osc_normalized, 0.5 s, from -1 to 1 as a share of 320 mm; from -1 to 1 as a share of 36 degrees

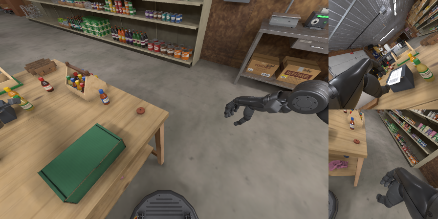R 396 -280 982, -7 16 -99, 91 43 0, 30, tips 15 24 124, 21 69 125, 4 69 125, -12 70 122, -27 72 109. L 426 776 980, 28 60 -75, -32 -68 -66, 30, tips 15 -24 124, 21 -69 125, 4 -69 125, -12 -70 122, -28 -72 110. Base. Head 0 46. Camera 91 1 1381, 67 0 -75, 0 -100 0

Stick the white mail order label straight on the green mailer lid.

[0.001, 0.001, 0.000, 0.000, 0.000, 0.000, 0.37, 0.000, 0.000, 0.000, 0.000, 0.000, 0.000, 0.000, 0.000, 0.000, 0.000, 0.000, 0.000, 0.000, 0.000, 0.000, 0.007, 0.012, -0.007, 0.024, -0.015, -0.003, 0.38, 0.000, 0.000, 0.000, 0.000, 0.000, 0.000, 0.000, 0.000, 0.000, 0.000, 0.000, 0.000, 0.000, 0.000, 0.000, 0.000, 0.000, 0.000, 0.000, 0.000]
